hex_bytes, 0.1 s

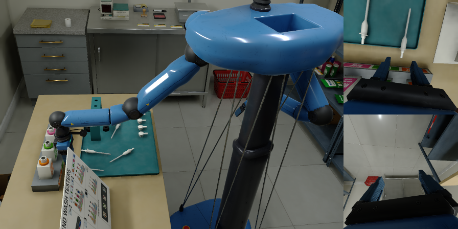R 479 1031 1510, -22 85 47, -90 0 -43, 94. L -395 1080 1119, 11 99 0, 5 0 -100, 54. Base. Camera 1160, 4 58 81, 100 -7 0

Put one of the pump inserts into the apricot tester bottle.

8008008008008008000007FA7FF8038008008006D3800800800
